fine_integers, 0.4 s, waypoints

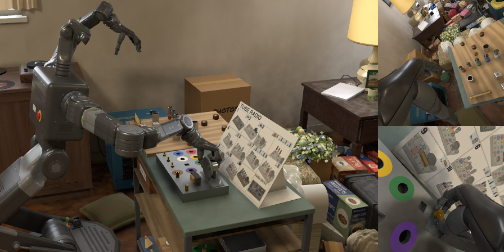R 511 -468 60, -3 -31 -95, 100 -10 0, 16, tips 13 32 124, 25 62 125, 6 63 125, -10 40 62, -21 40 56. L 434 192 404, 0 0 -100, -100 0 0, 96, tips 15 12 123, 21 -106 124, 4 -106 125, -13 -107 122, -28 -104 102. Base. Camera -414 -1997 1006, 44 81 -39, 88 -47 1
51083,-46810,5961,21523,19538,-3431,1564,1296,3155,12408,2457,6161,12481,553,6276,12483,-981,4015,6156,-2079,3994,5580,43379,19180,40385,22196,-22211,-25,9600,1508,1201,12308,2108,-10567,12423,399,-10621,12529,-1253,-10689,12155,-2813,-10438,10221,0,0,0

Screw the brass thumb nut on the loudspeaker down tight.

51142,-46855,6002,22824,18221,-3693,24,2133,7058,10343,2019,4202,11672,524,4344,11492,-979,4056,5830,-2114,4073,5256,43402,19162,40370,22192,-22209,-22,9600,1508,1201,12308,2108,-10567,12423,399,-10621,12529,-1253,-10689,12155,-2813,-10439,10221,4,1,2
